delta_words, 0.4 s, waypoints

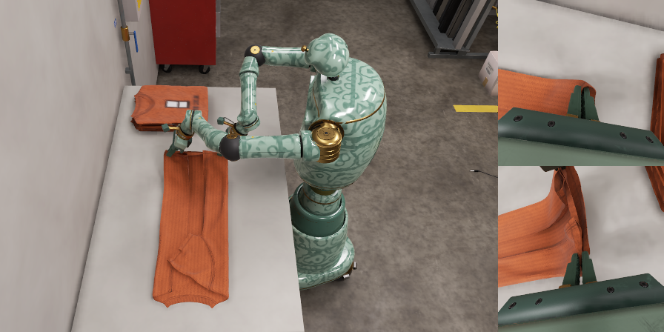R -45 1441 1360, -52 85 -5, -3 4 100, 6. L -255 1443 1347, -50 87 -5, -3 4 100, 3. Base. Camera 1563, 4 75 67, 100 -5 0

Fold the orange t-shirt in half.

R right 2 up 36 near 22 tipaway 0 open 1 L right 1 up 36 near 23 tipaway 0 close 3 B500500500
